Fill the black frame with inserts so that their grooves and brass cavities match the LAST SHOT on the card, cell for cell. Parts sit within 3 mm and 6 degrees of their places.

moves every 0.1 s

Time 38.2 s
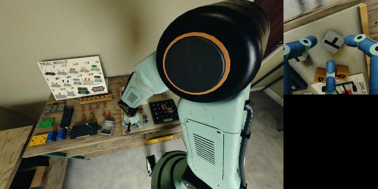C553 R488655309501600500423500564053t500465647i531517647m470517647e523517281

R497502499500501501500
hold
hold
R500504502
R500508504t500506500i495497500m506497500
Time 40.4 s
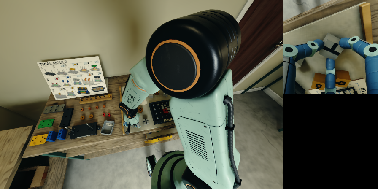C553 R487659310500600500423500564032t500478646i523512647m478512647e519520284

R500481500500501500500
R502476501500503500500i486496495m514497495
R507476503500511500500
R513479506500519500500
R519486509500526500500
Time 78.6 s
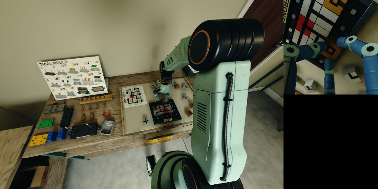C553 R542649350504596474486527595027t500484643i521508646m476510646e545528305

R500500500
hold
hold
hold
hold
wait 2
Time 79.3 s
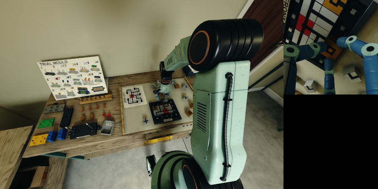C553 R542650350504596474486527595027t500484643i521508646m476510646e545528305

R500500501496501499500
R500501501492501498500
R500503501494500498500
R500505500498500499500
R500507499
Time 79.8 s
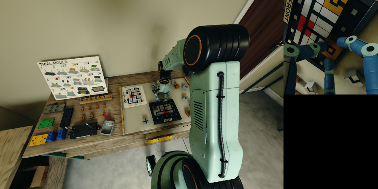C553 R542651350506594467487534593027t500484643i521508646m476510646e544532309

R500508499
R500507499
R500506500i489497496m512497496
R500504500t500496501i494500497m508499497
R500502500t500488503i503505500m499504500
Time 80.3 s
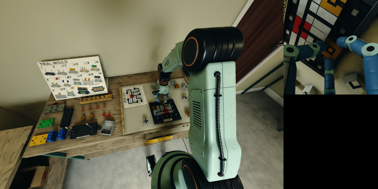C553 R542655350506594467487534593029t500482644i522508646m476510646e544533311

Rt500483503i509509500m494507500
Rt500486502i509509500m493508500
Ri506506501
Rm497502500
hold
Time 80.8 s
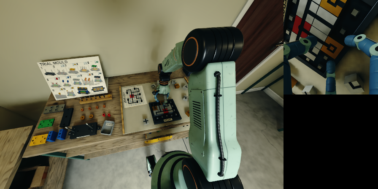C553 R542655350506594467487534593054t500465647i531517647m470518646e544533311

R500496500
R500491500
R501488503501499500500
R503487508502497500500
R507490518503492501500
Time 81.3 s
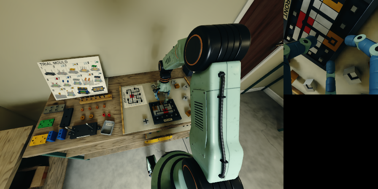C553 R543650351507595468486532593054t500465647i531518647m469517646e544531309

R511495528505488502500
R514498538507485503500
R516499543508483503500
R518500545509483504500
R518501545509483504500
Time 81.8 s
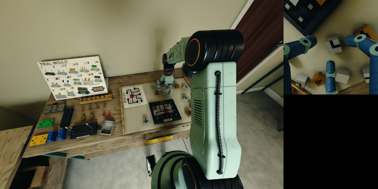C553 R552649374508598484456518588054t500465647i531518647m469517646e548536313

R518504545508483504500
R517507545508483505500
R517510543507483506500
R516512538507484506500
R511511528505489504500
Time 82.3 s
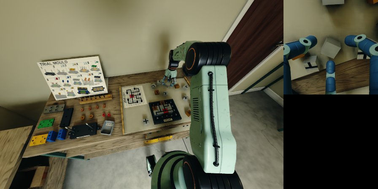C553 R561653397501600498430503571054t500465647i531518647m469517646e554547322

R507508517503493502500
R503504508502496501500
hold
hold
hold
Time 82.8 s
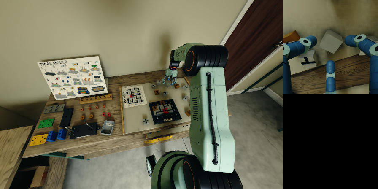C553 R562655400500600500427500568054t500465647i531518647m469517646e555551324

R499504500
R499508500t500506500i494497499m505497500
R500511500t500512500i489494499m510494500
R500511500t500512500i489494500m510494500
R500509500t500512500i490494500m510494500
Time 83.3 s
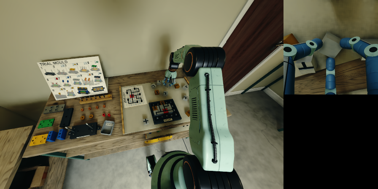C553 R562659400500600500427500568035t500476647i523513647m477512647e555552326

R500505500t500512500i501500500m502499500
R500503500t500502499i495498498m505499498
Rt500502497i489496495m510496495
Rt500501497i486494494m513495495
Rt500501498i488497495m510497496
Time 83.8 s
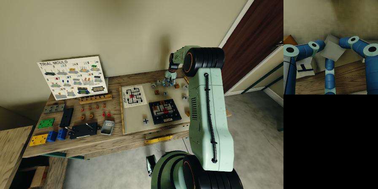C553 R562660400500600500427500568030t500480645i523511646m477511646e555553326

Ri489498496m510499497
hold
Rt500501500
Rm511500496
hold
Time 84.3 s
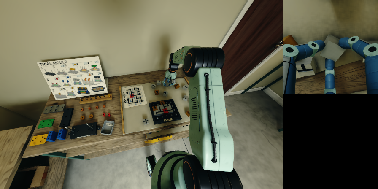C553 R562660400500600500427500568031t500480645i522511646m477511646e555553326

R500499500i488499496
R500495500
R500489500m512499496
R500482498
R499477495500498500500t500499500
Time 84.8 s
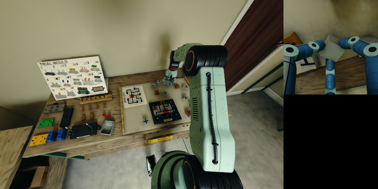C553 R562654399500600500427500568031t500480645i522512646m477512646e555551324

R498477485500494500500t500501500i488499496
R496480474500490500500t500504498i490495496m511495496
R494486462500486500500t500506498i488494496m512495496
R492493453500484501500t500505498i488495495
R491497448500483501500t500504498
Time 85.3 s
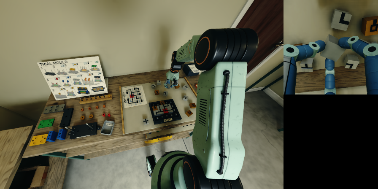C553 R559647381499600501413499549030t500481645i522511646m477511646e554535313

R492499448499482500500
R492499448499482500500m512496495
R492499448500483500500
R492499447500483500500i488497495
R492500447499483501500
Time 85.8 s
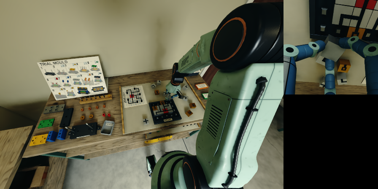C553 R554647355500600501402499521030t500481645i522511646m477511646e551520296

R492501448499483501500i487497495
R492503449499483500500
R493505451499483500500
R493505457499484501500
R495505469499488501500m513497496
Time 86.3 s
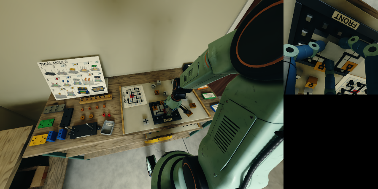C553 R549649327498600500401498487030t500481645i522511646m477511646e550513282

R497504481499493500500
R499502491499497500500m513497495
R500500498500499500500t500503499
hold
hold
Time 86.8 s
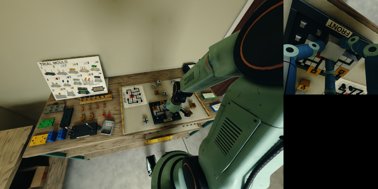C553 R549650323498600500402498482030t500481645i522511646m477511646e550512280

R499502499
R498505499500501499500
R498506499
R499506500
R500507501
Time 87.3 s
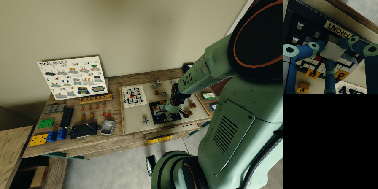C553 R548652323499600500401499483030t500481645i522511646m477511646e549513282

R500509501t500503499i490498497m510498497
R500507501t500501500i497499499m504499499
Rt500499500i501500500m499501500
R500501500t500497500i503501500m497502500
Rt500495500i504503500m496502500
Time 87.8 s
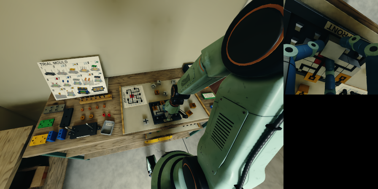C553 R548655323499600500401499483034t500479645i525512646m475512646e549514285

Rt500487501i508507500m491506500
Rt500488501i506505500m490508500
Rt500491501i503503500m491508500
Rm494506500
R500499500
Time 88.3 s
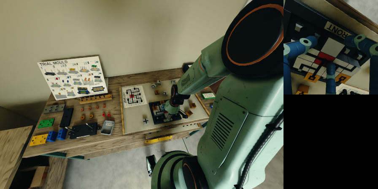C553 R548655323499600500401499483057t500466646i530517647m465521646e549514285

R500496500t500499500
R501492500m503498500
R503488501500499500500m505496500
R508486501500498500500
R519490502500495500500
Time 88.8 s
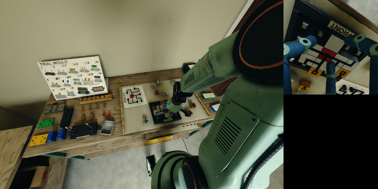C553 R551650324499600500402499481055t500465646i530517647m468518646e550512281

R530495504500492500500
R539499506500490500500
R545501506500490499500
R548503507500489499500
R547506506500489499500
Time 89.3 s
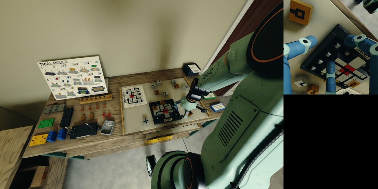C553 R573650326499600500407499462054t500465646i530517647m469518646e557513283

R545510506500489499500
R540512505500490499500
R529511504500493499500
R518508503501495499500
R508504501
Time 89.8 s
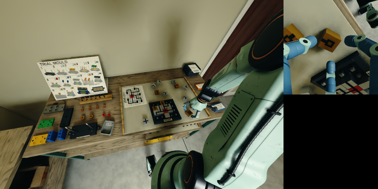C553 R590655328499600500414499450054t500465646i530517647m469518646e567518290

hold
hold
hold
R500505501
R500510501t500505500i495497500m505497500
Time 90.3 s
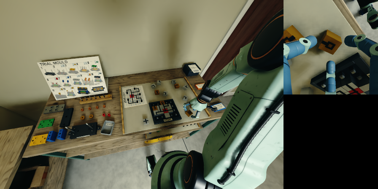C553 R590656328500600500414500450054t500465646i530517647m469518646e567518291

R500512501t500511500i490494500m510494500
R500511501t500511500i490494500
R499508500t500511500i489494500m510494500
R500504500t500511500i500501500m500501500
Rt500501499i495499498m504499498
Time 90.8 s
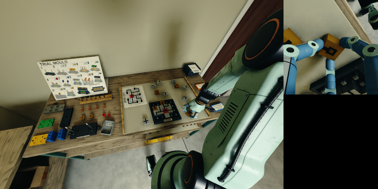C553 R590660329500600500414500450033t500480647i523513648m476513647e569521294

Rt500504497i489495494m511495495
Rt500506495i482490491m517491492
R500500500t500508496m518492493
Ri483493493
Ri483494493m517494493
Ri482495493
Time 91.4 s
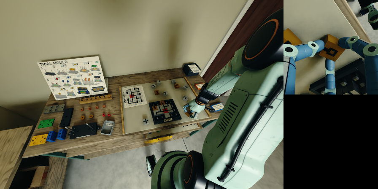C553 R590661329500600500414500450030t500479645i522510646m478511646e569521294

hold
hold
R500495500
R500489500
R498482499
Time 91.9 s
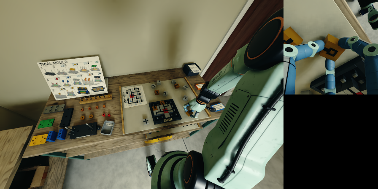C553 R590658329500600500413500450030t500480645i522511646m478511646e568520293

R495476499500502500500m517495493
R484475498500506500500
R472478497500509500500t500507497i481496492m517496493
R459487495500512500500
R451496493500514501500
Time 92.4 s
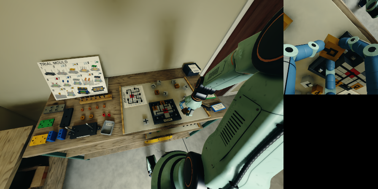C553 R575648327500600501407501464030t500480645i522511646m477512646e559513282

R450502493499514501500i482496493
R455505494499514501500t500506498
R466505496500511501500
R479504497500507501500m518496493
R491502499t500505498
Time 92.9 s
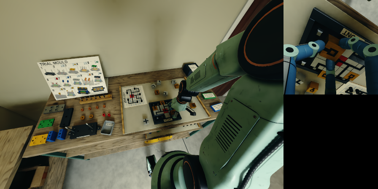C553 R558650325500600501402500482030t500480645i522512646m477512646e552512281

hold
R500499500
hold
R500500500
R500504500500500501500
R500508500
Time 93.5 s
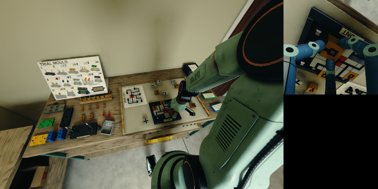C553 R557651325499600501402499483030t500480645i522512646m477512646e552513282

R500510500499499501500t500504498i481496492
R499510500t500503499i486496495m513496495
R499506501t500501500i495499499m505499499
R499503500t500499500i501501500m499501500
Rt500497500i503502500m498502500
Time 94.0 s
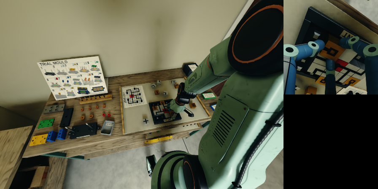C553 R556655325498600500402498482033t500479646i523512647m477513646e553515287

Rt500495500i504503500m496503500
Rt500488501i507505500m492506500
Rt500489501m493504500
Rm494504500
Rt500496500m498501500
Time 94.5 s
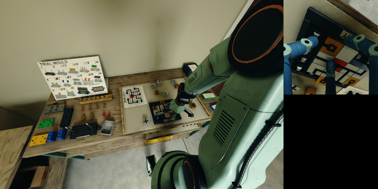C553 R556655325498600500402498482053t500467646i530517647m469518646e553515287

hold
R500496500t500499500
R500492500
R502488503500499500500m501499500
R504487507500498500500
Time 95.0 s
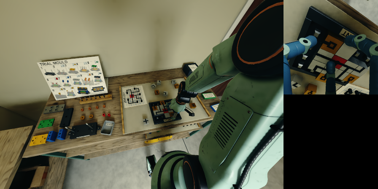C553 R556653325498600500402498482055t500465646i531518647m468518646e552513284

R510490516500496500500
R517494526500493500500
R523498536500491500500
R526500542500489499500
R528501544500489499500
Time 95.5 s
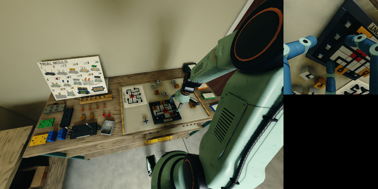C553 R566649340498600499405498468054t500465646i531518647m469517646e556517290

R528501544501489499500
R528500544501489500500
R528500544501490500500
R528500544501490499500
R527501543501489499500
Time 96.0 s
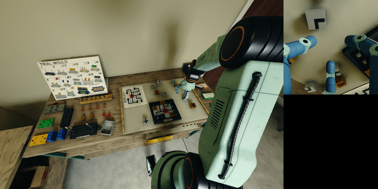C553 R582649364499600499414499450054t500465646i531518647m469517646e564527304

R528503544501489499500
R528506543501490499500
R526510541501490500500
R524512537501490500500
R518511528501492499500
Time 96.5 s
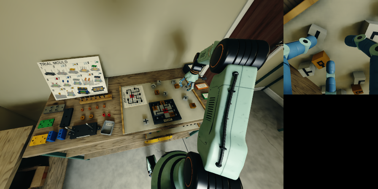C553 R597652386499600499425499434054t500465646i531518647m469517646e572544318

R510508518501495499500
R504504508
hold
R501500500501500500500
hold
